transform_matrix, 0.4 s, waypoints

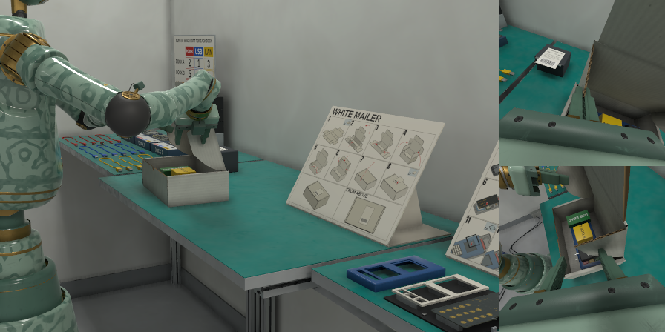R 475 -162 182, 7 70 -71, 100 -10 0, 60. L 486 83 179, 88 13 -45, 17 -99 4, 2. Base. Camera -61 -1791 450, 39 90 -20, 92 -40 0
right matrix: 0.065 0.995 0.071 0.475 0.705 -0.096 0.702 -0.162 0.706 0.004 -0.708 0.182; gripper: 0.060
left matrix: 0.442 0.167 0.882 0.486 0.112 -0.985 0.130 0.083 0.890 0.041 -0.454 0.179; gripper: 0.002
base: 0.000 0.000 0.000

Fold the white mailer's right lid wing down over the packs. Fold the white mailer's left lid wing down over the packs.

right matrix: 0.072 0.995 0.076 0.454 0.704 -0.105 0.703 -0.162 0.707 0.003 -0.708 0.159
left matrix: 0.200 0.135 0.970 0.464 0.094 -0.989 0.118 0.082 0.975 0.068 -0.211 0.151; gripper: 0.000
